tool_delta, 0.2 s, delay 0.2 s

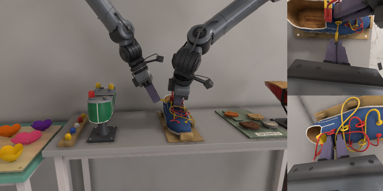R 128 210 724, -4 81 58, -10 58 -81, 13. L 45 197 735, 46 89 -4, -9 0 -100, 6. Base. Camera 311, 0 24 97, 100 2 0

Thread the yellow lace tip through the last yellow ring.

R500501500500500500500 L476514448506494488494
